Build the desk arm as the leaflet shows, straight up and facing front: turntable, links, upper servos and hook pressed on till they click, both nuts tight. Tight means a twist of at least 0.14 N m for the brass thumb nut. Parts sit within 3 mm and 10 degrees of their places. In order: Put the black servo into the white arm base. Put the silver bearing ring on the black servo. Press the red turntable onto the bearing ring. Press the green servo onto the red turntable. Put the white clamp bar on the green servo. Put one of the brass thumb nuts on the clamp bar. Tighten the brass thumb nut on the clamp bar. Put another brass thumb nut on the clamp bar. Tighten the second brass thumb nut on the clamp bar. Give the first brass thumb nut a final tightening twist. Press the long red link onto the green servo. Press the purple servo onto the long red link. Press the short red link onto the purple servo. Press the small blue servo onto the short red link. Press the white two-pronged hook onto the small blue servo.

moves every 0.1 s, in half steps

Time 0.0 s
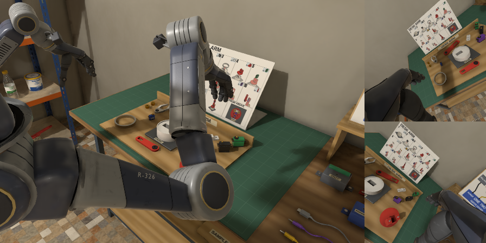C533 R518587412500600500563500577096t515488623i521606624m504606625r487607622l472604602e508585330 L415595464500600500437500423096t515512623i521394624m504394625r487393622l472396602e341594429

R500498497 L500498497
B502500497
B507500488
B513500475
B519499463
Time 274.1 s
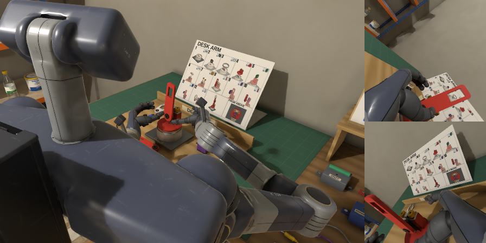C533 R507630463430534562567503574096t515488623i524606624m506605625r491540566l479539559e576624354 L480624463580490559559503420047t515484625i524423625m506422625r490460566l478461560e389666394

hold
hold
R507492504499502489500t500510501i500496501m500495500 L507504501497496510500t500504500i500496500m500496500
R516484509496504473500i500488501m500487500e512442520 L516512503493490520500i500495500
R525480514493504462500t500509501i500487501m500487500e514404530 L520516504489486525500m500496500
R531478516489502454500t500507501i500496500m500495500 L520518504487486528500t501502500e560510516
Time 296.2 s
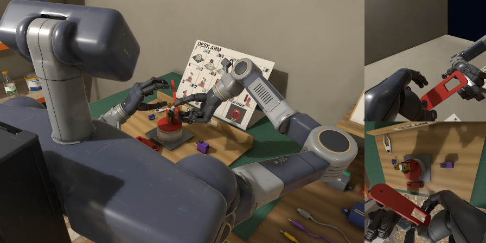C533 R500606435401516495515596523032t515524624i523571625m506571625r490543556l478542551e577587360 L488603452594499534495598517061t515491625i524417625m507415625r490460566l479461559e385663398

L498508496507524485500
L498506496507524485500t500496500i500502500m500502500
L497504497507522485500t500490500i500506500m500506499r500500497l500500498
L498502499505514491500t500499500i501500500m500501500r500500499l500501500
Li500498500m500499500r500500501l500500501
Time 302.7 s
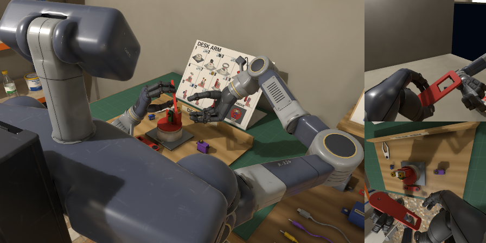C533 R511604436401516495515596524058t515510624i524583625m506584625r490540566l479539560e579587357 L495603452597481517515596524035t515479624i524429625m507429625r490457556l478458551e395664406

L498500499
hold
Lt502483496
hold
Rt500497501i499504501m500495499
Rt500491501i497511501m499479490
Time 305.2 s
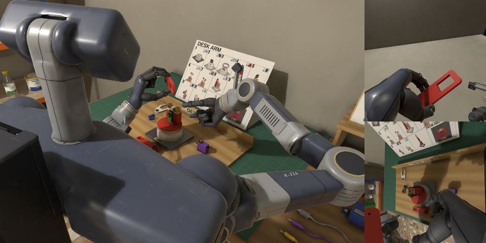C533 R510614446406525522533574558051t515502625i515591626m506543574r490540566l479539560e582592348 L490591454593489534520596478035t516479624i524429625m506429625r490457556l478458551e398669396

R491532532545518478500t500503500i500498500 L471508509451486487500
R492524525537514481500t500511501i500490501m500500498r500500498l500501498 L478520507459488489500
R494520519527512484500t500502500i500499500m500500499r501500500l500501500 L489522501470490493500
R494518516524510484500m500500501e490448512 L493524499474492494500
R493518515524508484500m500500501r500500501l500500501 L493528499474492491500
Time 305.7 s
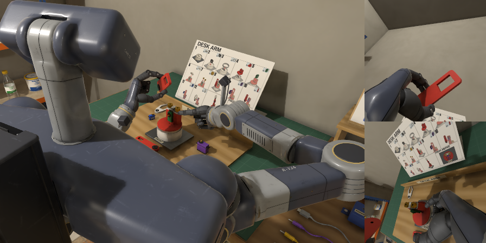C533 R509621454415530542552545573045t515506625i515588626m506543574r490540566l479540559e581585348 L485596457588495547532579448035t516479624i524429625m506429625r490457556l478458551e411673377

R490518515524508484500t500498500i500502500e503560518 L492528501472490490500
R492518519526510482500e504620520 L492528501471488488500e502498488
R496518523525510479500e496628517 L493528502471488488500e498500490
R496520523527510478500e483614517 L492534501466486484500
R493518520525512477500e479596516 L493540499459484481500
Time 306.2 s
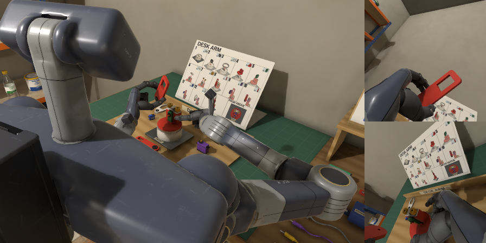C533 R507627460424533556563517576048t515504625i515590626m506543574r490540566l478540560e580610353 L483605458582501557547557432035t516479624i524429625m506429625r490457556l478458551e411673371

R493514515521510481500e478572513 L492546501455480475500
R495510512514506486500e482550509 L495548503455478475500
R498506506508504491500e490526505 L498546509455478475500t500483497m500509497
L501546511458478475500e522496579
L509536518468482478500
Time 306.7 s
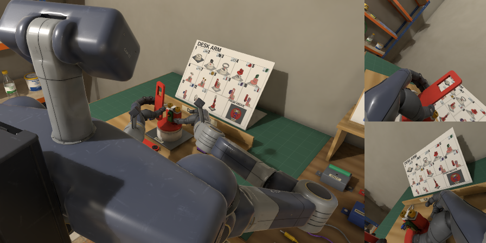C533 R506630463431535564568501573048t515504625i515590626m506543574r490540566l478540560e576621355 L482618460570509571570512429035t515479624i524430625m507429625r490457556l478458551e413673384

L519524524479488485500
L519512527488494492500
L517504523
L511500512
L503498503499500502500
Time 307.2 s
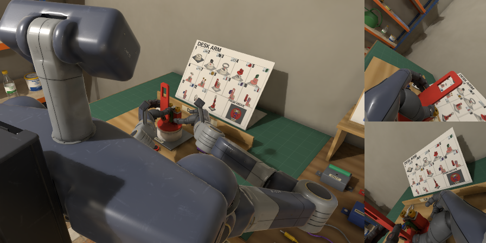C533 R506629463431535564568501573048t515504625i515590626m506543574r490540566l478540560e576621355 L487622466567511573574500433035t515479624i524430625m507429625r490457556l478458551e418670396

L498498499
hold
R497500500 Lt502482496
R489506509 L497500500500502497500
R481510516 L497500500498502496500
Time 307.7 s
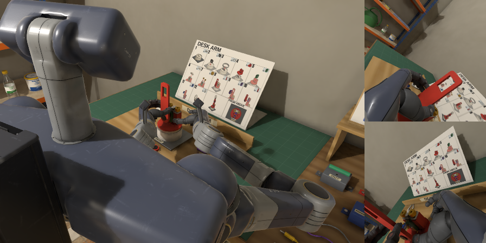C533 R505631464431535564568501573048t515504625i515590626m506543574r490540566l478540560e576622356 L487622467567511573574499432035t515479624i524430625m507429625r490457556l478458551e418670396

R484506513500498500500 L503500505498502499500
R495502503 L509500511
L508500509
R497500497 L506498505
R486504507 L503498503
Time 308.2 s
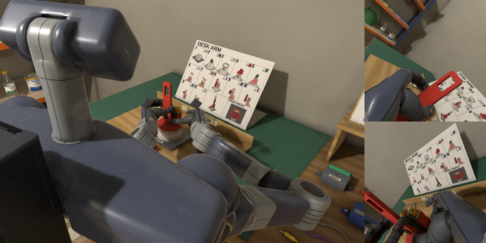C533 R504631466431535563568501574048t515504625i515590626m506543574r490540566l478540560e574623358 L489622469568511572573498432035t515479624i524430625m507429625r490457556l478458551e419670398

R476508519 L503500503
R471512525
R471514525e477510533
R476510519e482506527
R482506511e487506518
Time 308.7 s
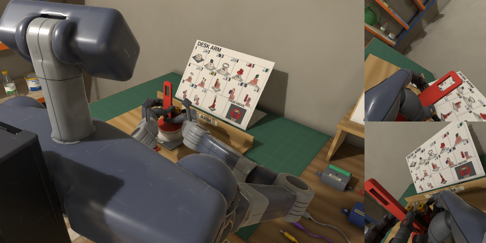C533 R496635472431535563568501574048t515504625i515590626m506543574r490540566l478540560e569626366 L489622469568511572573498432035t515479624i524430625m507429625r490457556l478458551e419669399

R490502505e492504509
Re497502503
hold
hold
L500500500503500497500
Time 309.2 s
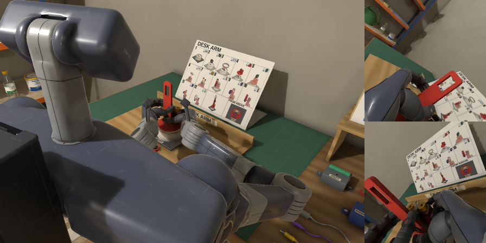C533 R496635473431535563568501574048t515504625i515590626m506543574r490540566l478540560e568627367 L489622469568511572573498432035t515479624i524430625m507429625r490457556l478458551e419670399

L500500500505500497500
hold
hold
hold
L501500498503500500500
L503502500505498497500
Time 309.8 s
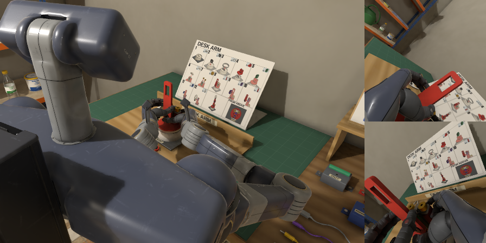C533 R496635473431535563568501574048t515504625i515590626m506543574r490540566l478540560e568627367 L489622469568508573573500432035t516479624i524430625m507429625r490457556l478458551e419670397

R498500499
hold
L500500500
hold
hold
R501498498499502502500t500504500i500496500
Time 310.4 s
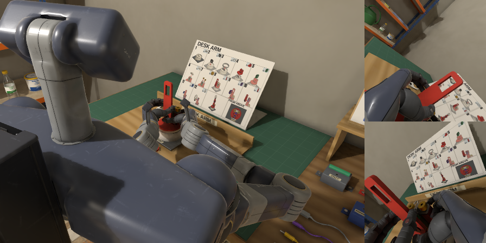C533 R496635473431535563568501574048t515504625i515590626m506543574r490540566l478540560e568627367 L489622469568506573574500432035t516479624i524430625m507429625r490457556l478458551e419670397

R503496500
Rt500504500i500496500
Rt500504500i500496500
R500500497i500496500
Rt500503500i500495500
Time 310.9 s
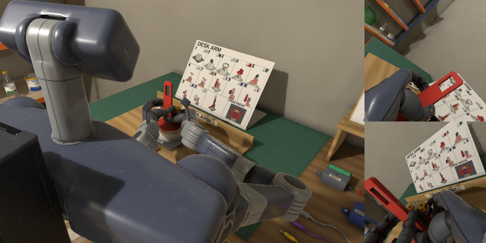C533 R496635473431534564568502573039t515509625i515583626m506543574r490540566l478540560e568627367 L489622469568506573574500432035t516479624i524430625m507429625r490457556l478458551e419670397

Rt500498500i500495500
Rt500499500i500500499
Rt500511499i501489499m500500499r500500499l501500499
Rt502529496i503473495m500500497r500500497l500500497
Rt503544488i505458487m500500497l501500497
Rt504545486i506456484m500500497r500500497
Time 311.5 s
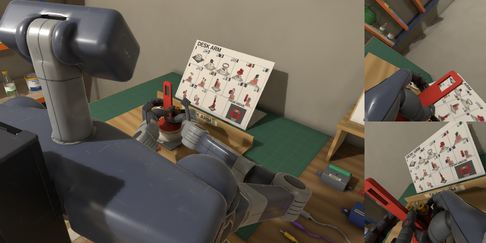C533 R496635473431535564568502573032t516514624i518578625m506543571r490540563l479540557e568627367 L489623470568506573574500432035t516479624i524430625m507429625r490457556l478458551e419670397

Rt504547483i505454481m500500497r500500497l501501498
Rm500500497l500500498
Ri507453481m500500497r500500497l500500498
Rt505545484m500500497r500500497l500500498
Rm500500497l500501498
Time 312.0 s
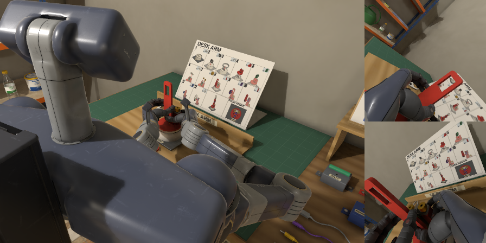C533 R496635473431534564568502573030t515516624i515579625m506543567r490540559l479540554e568627367 L489622470568506573574500432035t516479624i524430625m507429625r490457556l478458551e419670397

Rm500500497r500501498l500501498
Rm500500497r500501498l500501498
R503500500m500501498l500501498
Rr500501499
Rm500501499
Rr500502499
hold
Rt503537489i505460487 Lt501486497i499506499m499507498
Rt501515498i501484498r500499500 Lt500495499i500502499m500503499
Rt500499500i499501500 Lt500501500i500499500m500499500
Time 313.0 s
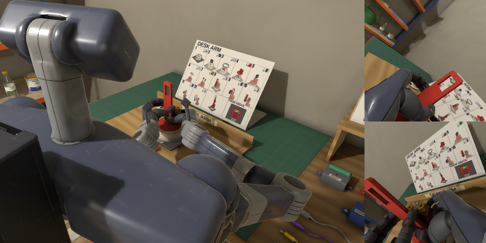C533 R496635473431535563568502573032t516515625i516579625m506545563r490542556l478542551e568627367 L489622470568506573574500432036t516479624i524429625m507429625r490457556l478458551e419670397

Rt500499500i499503500 Lt500502500i500498500m500498500
Rt500498500i500504500 Lt500503500i500497500m500497500
Rt500498500i500504500 Lt500504500i500496500m500496500
Rt499489499i500510500m500499505r500500503l500499501
Rt499488499i500509500m500498507r500499503l501498505 Lt499501500r500502504l500501504
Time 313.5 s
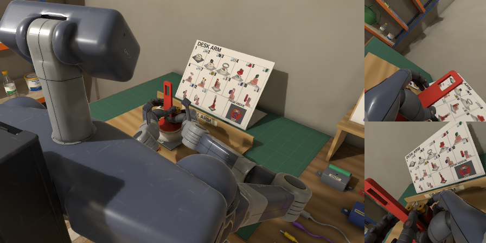C533 R497635473431535564568502573042t516509625i515586625m506544564r490541557l478541551e568627367 L489623470568506573574499432045t516484624i524424625m507424625r490457556l478458551e419670397

Rt499493500i500504500m500498508r500499507l500499504 Li500499500r500501504l500501503
Rt500499500m500500506l500499503 Lm499499500r500502507l501502505
Rt500503500m500501504r500500503l501498503 Ll501501502
R498498499m500501503r500500502 Lr500501505l500500502
Rr500500502l501499502 Lr500500502l500500502
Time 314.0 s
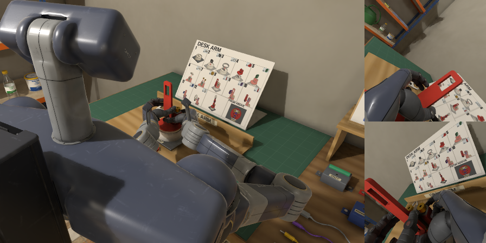C533 R497635473431535564568502573048t515503624i515590625m506543573r491540564l479538557e568627367 L489623470568506573574499432046t515484624i524423625m506423625r490460564l478460556e419670397

Lr500500502
R500498497r499500502l500500501 L497498497
R505494491l500501501 L495498493l501500502
R514492483 L491498489
R525488474l500501501e523482473 L486498483
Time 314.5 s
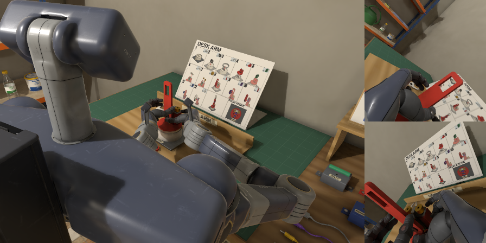C533 R499634470431535564568502573048t515504624i515590625m506544574r490540566l479539559e570627365 L488622468568506573574499432046t515484624i524423625m506423625r490460566l479460559e418671396

R530482468 L480498478
R535480464 L475496471
R534482466 L473496470
R521488478 L480498480
hold
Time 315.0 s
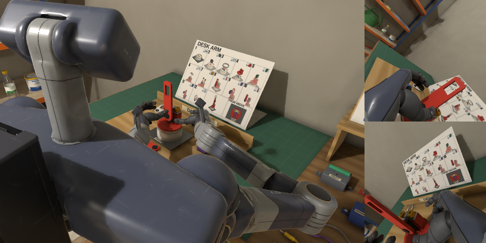C533 R507630463431534564568502573048t515504624i515590625m506544574r490540566l479539559e576622355 L483622462568506573573500432046t515484624i524423625m506423625r490460566l479460559e415672387

hold
hold
L498498499
hold
R498496496
R497496497
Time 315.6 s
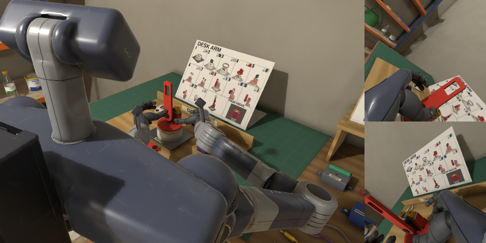C533 R507629463431535564568502573048t515504624i515590625m506544574r490540566l479539559e576622355 L483622462568506573574500432046t515484624i524423625m506423625r490460566l479460559e415672387

hold
hold
hold
R510478501500506497500e505478507 L500484497
R521454502500512494500e509456511 L500466497
R541434495496516489500e516430506 L498446499e522484563
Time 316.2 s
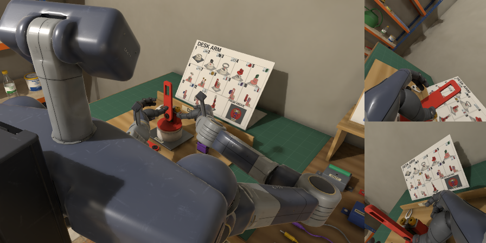C533 R511623464436537567573500569048t515504624i515590625m506544574r490540566l479539559e577617356 L483617462568506574574499432046t515484624i524423625m506423625r490460566l479460559e416671391

R560424485493520484500e521410491 L498434499e532476580
R575436467487518481500e524396465 L498436499
R582456449479514482500 L500448497e532476556
R583478436476506482500 L500462497
R581494430476500482500 L497472497
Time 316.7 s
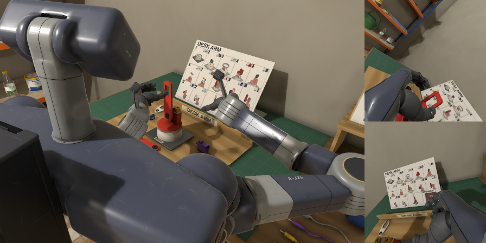C533 R533611451453558566580497560048t515504624i515590625m506544574r490540566l479539559e583591343 L483603462568506573574499432046t515484624i524423625m506423625r490460566l479460559e425665408

R575508424476494485500 L497486497
R570514420479488488500e500500395
R564520415482484487500
R559522411486482488500
R554520409490480487500
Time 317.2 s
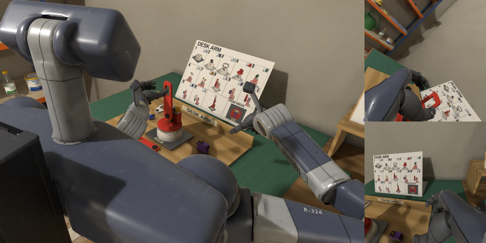C533 R553617427454574550572498569048t515504624i515590625m506544574r490540566l479539559e582589312 L483602462568506573574500432046t515484624i524423625m506423625r490460566l479460559e426664410

R549520408494478485500
R545520404499478486500e459556397
R542522402504478485500e443566397
R537520398508478481500e431584405 Le498500499
R530516400512478479500e421606423
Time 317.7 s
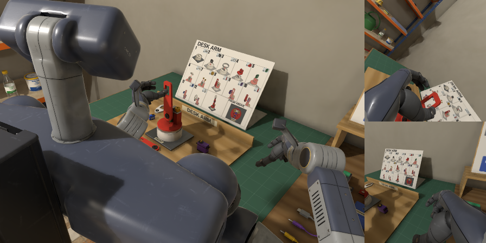C533 R565623400457579544556486582048t515504624i515590625m506544574r490540566l479539559e568606283 L483602462568506573574500432046t515484624i524423625m506423625r490460566l479460559e426664409

R522510419514482480500e429640469
R516508440511488483500e441664523
R513508454509492487500e447652550
R510508461508496488500e454608551
R506506468506496490500e465570538
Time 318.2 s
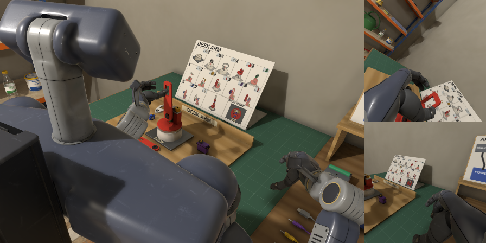C533 R570625385464579550546469583048t515504624i515590625m506544574r490540566l479539559e550644286 L483602462568506573574500432046t515484624i524423625m506423625r490460566l479460559e426664410

R501502483e485532521
hold
hold
hold
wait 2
R496498499 L497500500
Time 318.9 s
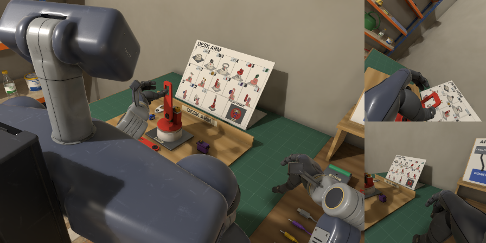C533 R570625384464579550545468584048t515504624i515590625m506544574r490540566l479539559e548648289 L483602462568506573574500432046t515484624i524423625m506423625r490460566l479460559e426664410

L496500502
hold
R497500500
hold
hold
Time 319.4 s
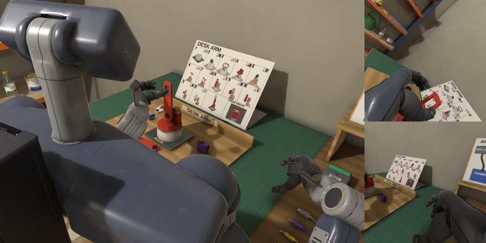C533 R570626384464579549545468584048t515504624i515590625m506544574r490540566l479539559e548648289 L483602462568506573574500432046t515484624i524423625m506423625r490460566l479460559e426664410

B499503498
B498511495
B497521491
B495530487
B494539484
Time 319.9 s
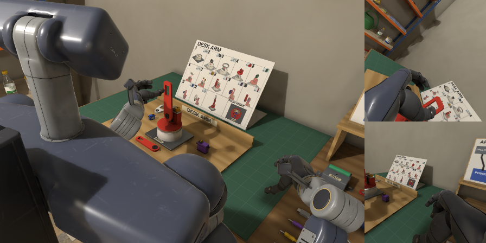C533 R563626383465579550547468582048t515504624i515590625m506544574r490540566l479539559e539648289 L478602464569506572572500430046t515484624i524423625m506423625r490460566l479460559e419664412

B493547480
B492554477
B491558475
B491562474
B491565473
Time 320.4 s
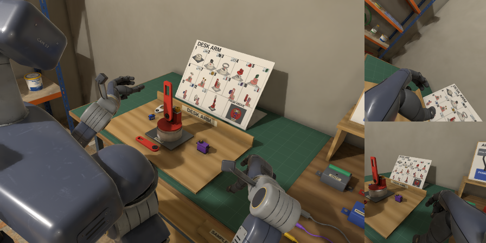C533 R538626383470579553554468578048t515504624i515590625m506544574r490540566l479539559e505648291 L460602471576506565565500424046t515484624i524423625m506423625r490460566l479460559e397664425

B491566472
R497498500 B491565472
B491562474
B491558476
B492554477
